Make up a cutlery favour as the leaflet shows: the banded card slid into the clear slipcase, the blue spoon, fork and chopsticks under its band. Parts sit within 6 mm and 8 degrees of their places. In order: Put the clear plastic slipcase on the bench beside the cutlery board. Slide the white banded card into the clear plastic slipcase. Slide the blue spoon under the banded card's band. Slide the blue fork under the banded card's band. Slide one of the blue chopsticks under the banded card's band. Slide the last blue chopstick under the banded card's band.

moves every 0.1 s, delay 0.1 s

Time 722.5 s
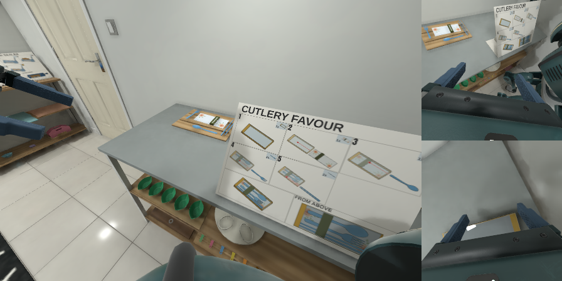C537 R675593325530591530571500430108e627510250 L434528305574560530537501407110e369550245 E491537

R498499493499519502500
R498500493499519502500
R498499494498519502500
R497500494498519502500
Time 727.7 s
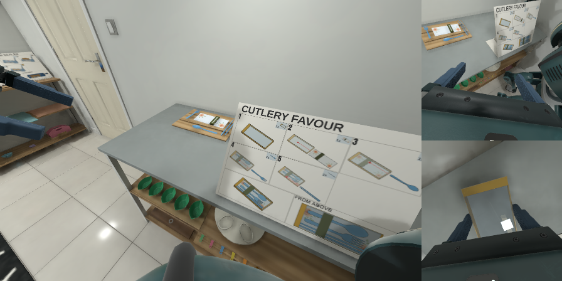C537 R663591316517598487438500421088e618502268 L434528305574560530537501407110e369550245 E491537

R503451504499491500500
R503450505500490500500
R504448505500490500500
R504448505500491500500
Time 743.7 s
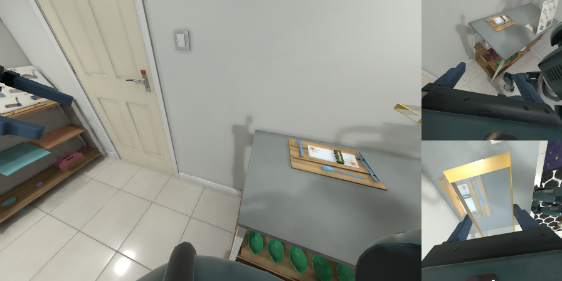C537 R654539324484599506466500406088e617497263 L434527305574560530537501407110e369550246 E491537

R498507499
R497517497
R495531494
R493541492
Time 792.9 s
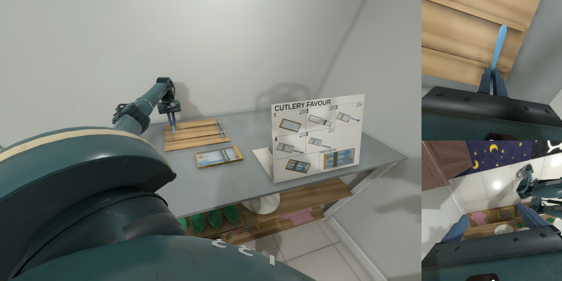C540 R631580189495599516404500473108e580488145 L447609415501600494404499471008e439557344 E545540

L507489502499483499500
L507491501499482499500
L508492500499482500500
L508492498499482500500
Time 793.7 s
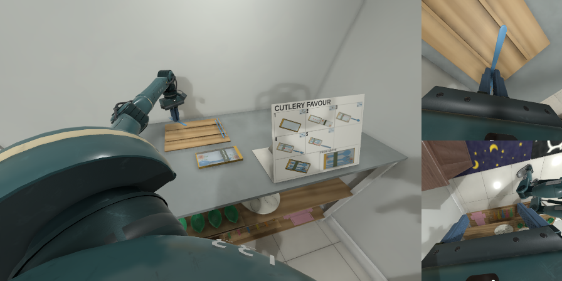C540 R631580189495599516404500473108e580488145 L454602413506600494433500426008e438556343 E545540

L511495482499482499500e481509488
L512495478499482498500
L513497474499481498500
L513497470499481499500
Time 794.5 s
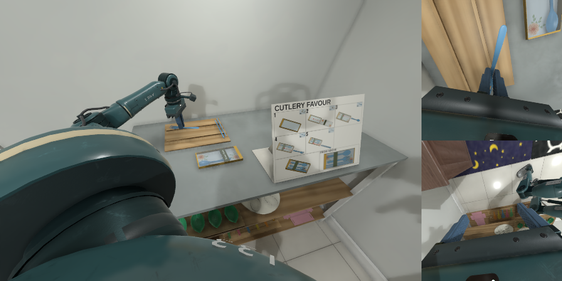C540 R631580189495599516404500473108e580488145 L465599390511599499481501402008e417558332 E545540

L516500456499482499500e487514483
L516501454499481498500e488516482
L516501454499482498500e489515482
L515502457499484499500e491509486
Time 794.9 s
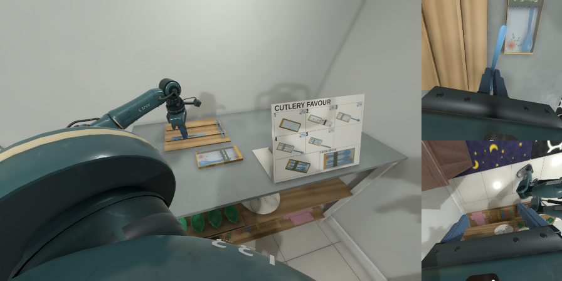C540 R631580189495599516404500473108e580487145 L472598371513599502508501400008e411563324 E545540

L512502467499487499500e494506490
L508502478500491499500
L504501489
hold
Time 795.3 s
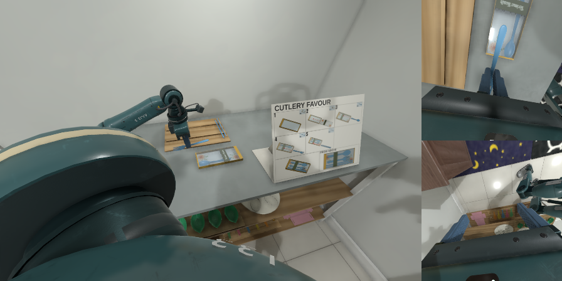C540 R631580189495599516404500473108e580488145 L477599359514599504524501403008e408567319 E545540

L500500500499500500500
hold
hold
hold
L494506494500500502500
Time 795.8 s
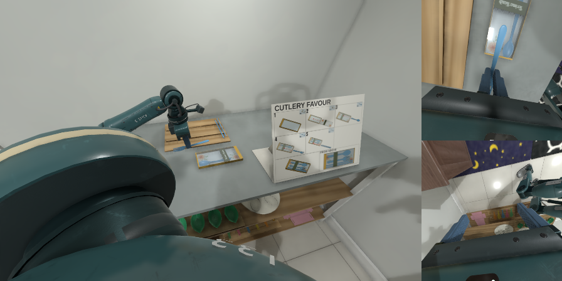C540 R631580189495599516404500473108e580488145 L477599358514599503525500403008e408567319 E545540

L487514487499499504500e492504488
L478522478498499507500e486503480
L473527473498500508500e482499475
L472529473498500508500e484501473
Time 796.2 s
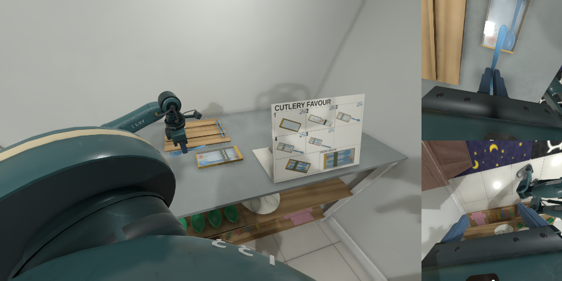C540 R631580189495599516404500473108e579488145 L472604353508600502525500403008e405569314 E545540

L476528477498500507500
L487523487499500504500
L497518495499500502500
L505510501
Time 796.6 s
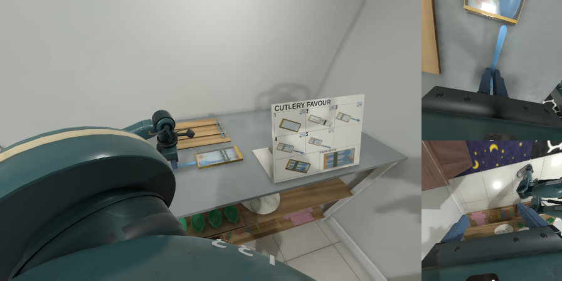C540 R631580189495599516404500473108e580488145 L462616344499600500525500403008e400570304 E545540

L510503503
L513500504
L514499504
L513500504
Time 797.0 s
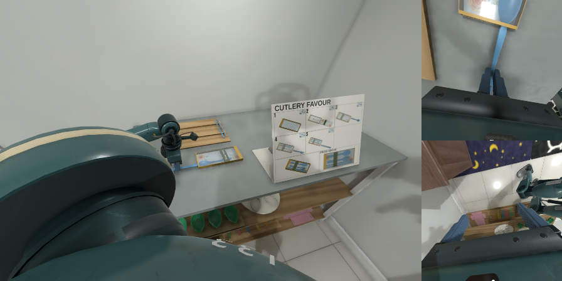C540 R631580189495599516404500473108e580488145 L466618344498600499525500403008e401569308 E545540

L512500503
L509500502
L505500501
L502500501
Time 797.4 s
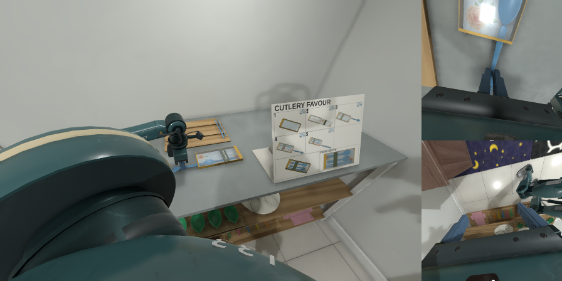C540 R631580189495599516404500473108e580488145 L471618346498600499525500403008e404566314 E545540

hold
L498500500
L496500499
L495500498
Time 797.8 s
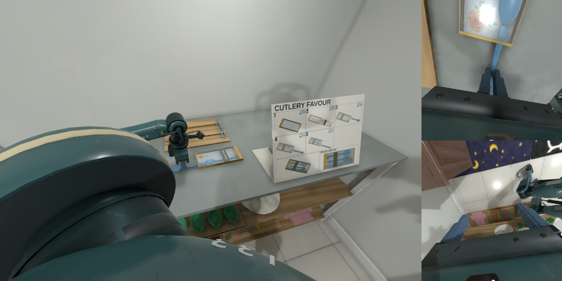C540 R631580189495599516404500473108e580488145 L471618346499600499525500403008e404566314 E545540

L496500499
L497500503
L497500507
L497500513
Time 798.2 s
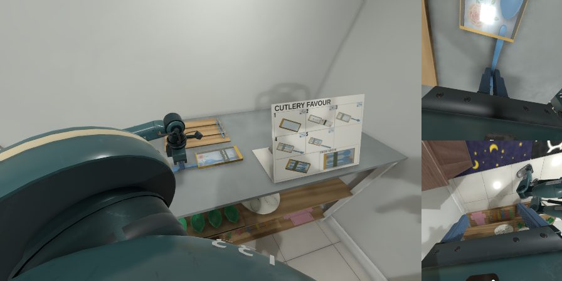C540 R631580189495599516404500473108e580488145 L469618346499600499525500403008e403567313 E545540

L496501517
L496501515
L498500510
L502500506
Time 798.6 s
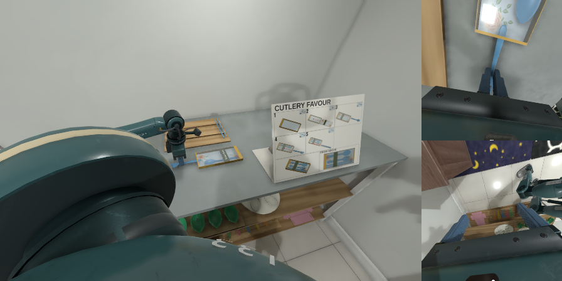C540 R631580189495599516404500473108e580488145 L467619352499600499525499403008e404566314 E545540

L506500504
L513500504
L519500504
L521500505
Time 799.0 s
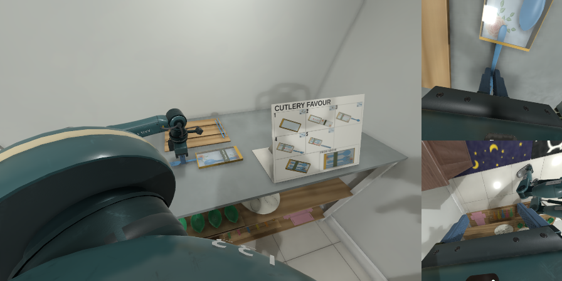C540 R631580189495599516404500473108e580488145 L470619354498600499525500403008e406563318 E545540

L520500505
L514500504
L509500503
L505500501e504499504
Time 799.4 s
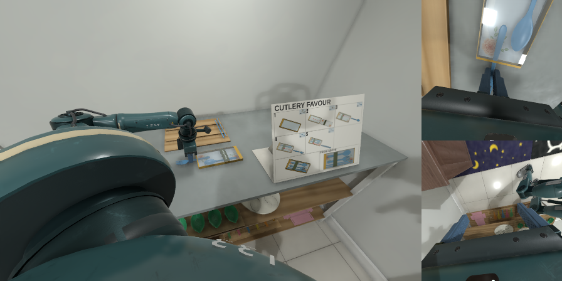C540 R631580189495599516404500473108e579488145 L478619356498600499525500403008e410554327 E545540

L502500500
hold
hold
hold
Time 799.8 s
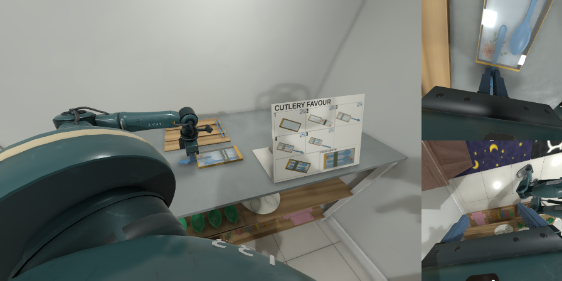C540 R631580189495599516404500473108e579487145 L479619356499600499525500403008e411554328 E545540

hold
L501500500
L503500500
L504500501
L503501501
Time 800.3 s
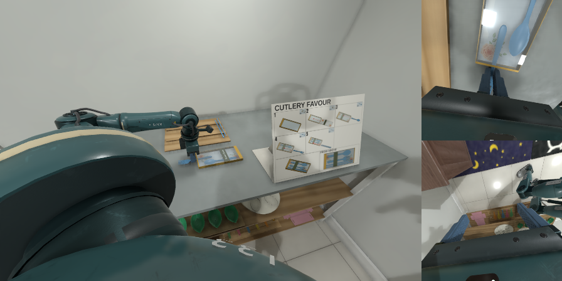C540 R631580189495599516404500473108e579487145 L480619356498600499525500403008e412555328 E545540

L502501501500500500532
hold
hold
hold
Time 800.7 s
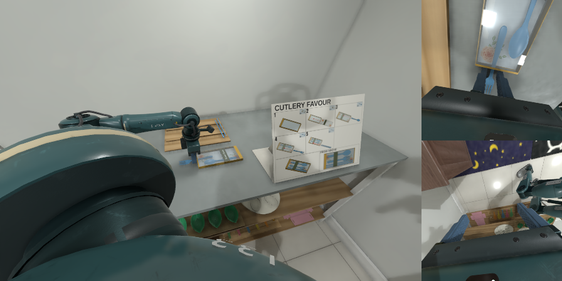C540 R631580189495599516404500473108e579487145 L481619357499600499525500403027e413557328 E545540

hold
hold
L499500500
L496500499
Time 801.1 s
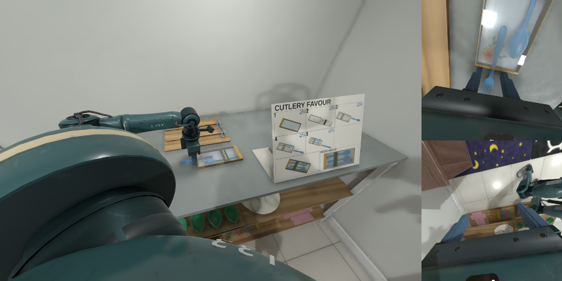C540 R631580189495599516404500473108e579487145 L481619357499600499525500403040e413557328 E545540

L492500498
L489500497e490488494
L487500495e488502488
L483500495500500499500e487517481
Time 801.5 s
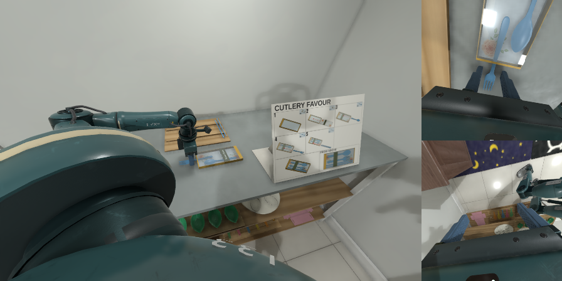C540 R631580189495599516404500473108e579488145 L477619356499600499525500403040e410552327 E545540

L480500496501500499500e485524475
L477500495e485520474
L481500496
L488500497
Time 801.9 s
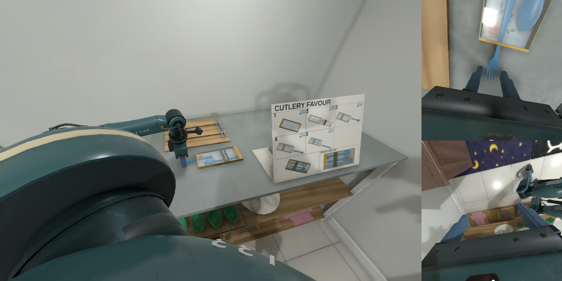C540 R631580189495599516404500473108e580488145 L468619354500600500525500403040e404561317 E545540

L495500499
hold
hold
L500500500
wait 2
L500501500
L499502500
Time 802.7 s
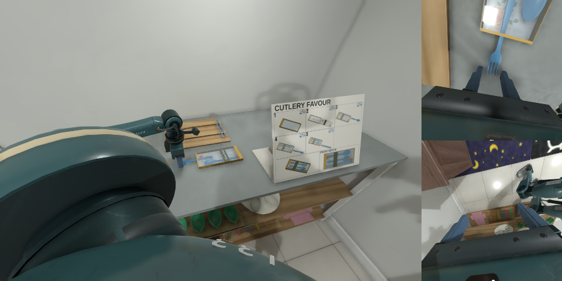C540 R631580189495599516404500473108e580488145 L466619353500600500525500403040e402563314 E545540

L499503500
L499503499
L499503499
L500502500500501499500
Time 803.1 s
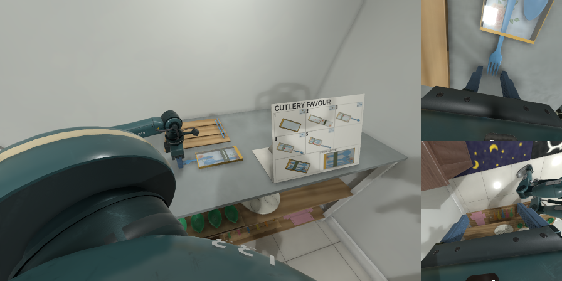C540 R631580189495599516404500473108e580488145 L466620353500600500525500403040e402563314 E545540

L500501500
L500501500500500500500
hold
L500501500500500500497
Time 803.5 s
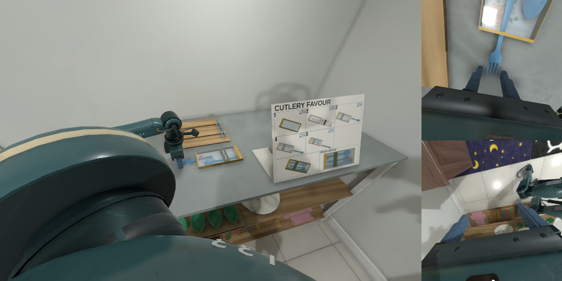C540 R631580189495599516404500473108e580488145 L466620353500600500524500403040e402563313 E545540

hold
hold
L500501501500500500497
hold
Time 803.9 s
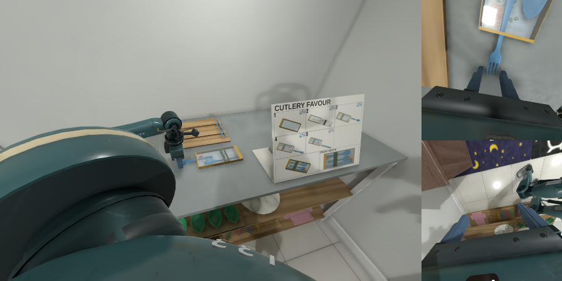C540 R631580189495599516404500473108e580488145 L466620353500600500524500403037e402563313 E545540

L500501500500500500497
hold
L500501500500500500497
hold
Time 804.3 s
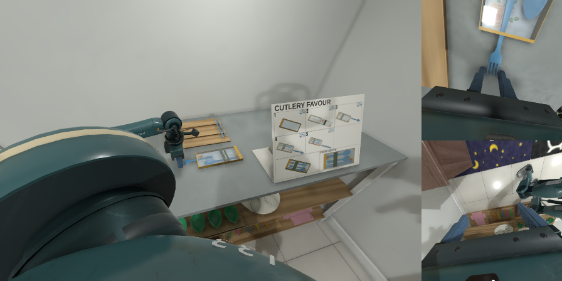C540 R631580189495599516404500473108e580488145 L466620353500600500524500403031e402563313 E545540

L500501500500500500497
hold
L500501500500500500497
hold
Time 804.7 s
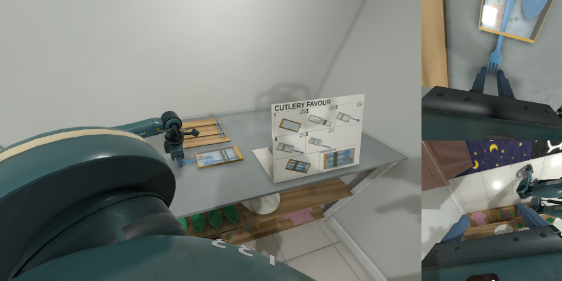C540 R631580189495599516404500473108e580488145 L466620353500600500524500403025e402563313 E545540

L500501500500500500497
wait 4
L500500501500500501500
L501499501500500503500
L502497501499500504500
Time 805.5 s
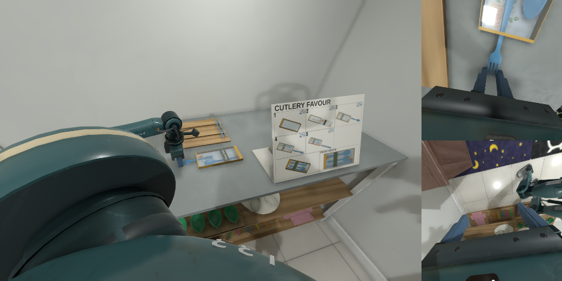C540 R631580189495599516404500473108e580488145 L466620353500600500524500403021e402563314 E545540

L506497501499500503500
L509497502
L512498503500500501500
L515499504
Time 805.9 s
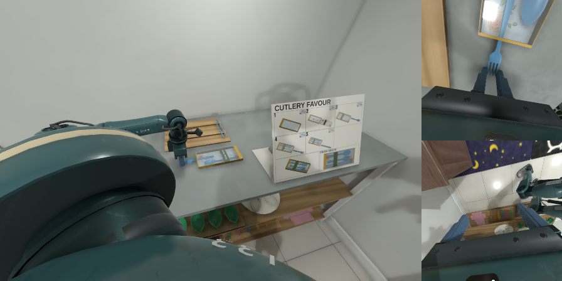C540 R631580189495599516404500473108e579488145 L468619353495600499524500403021e405558319 E545540

L517500504
L516500504
L515500504
L514500504e532435524
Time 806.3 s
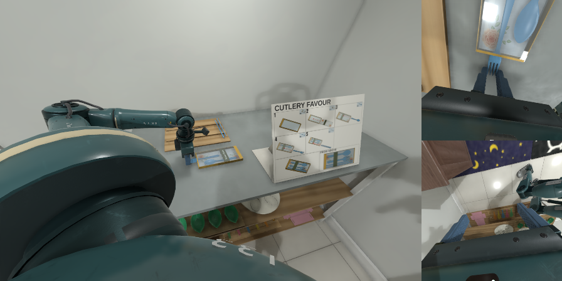C540 R631580189495599516404500473108e580487145 L475619355494600499524500403021e410545328 E545540

L511500503e528456516
L509500502e518482509
L507500501
L504501501500500500515
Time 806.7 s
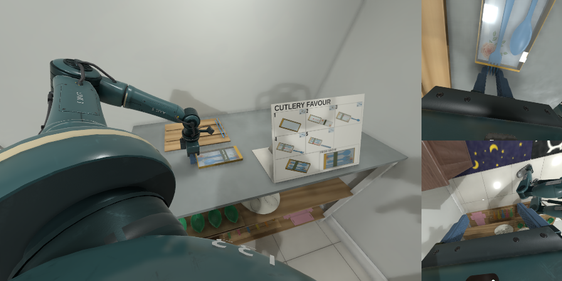C540 R631580189495599516404500473108e579487145 L479619356494600499524500403021e421526336 E545540

hold
L501500500
hold
hold
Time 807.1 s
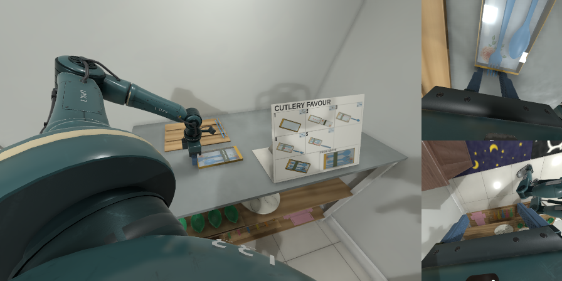C540 R631581189495599516404500473108e580488145 L480620357494600499525500403036e423525337 E545540

hold
L499496500
L498492500
L498485499500499499500
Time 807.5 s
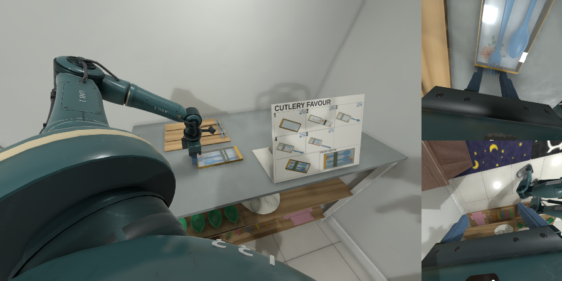C540 R631581189495599516404500473108e580488145 L480618357494600499524500403036e423525337 E545540

L499479499500498498497
L504478500502495495500e483510489
L508482500503492492500e487505490
L512486500504490490500
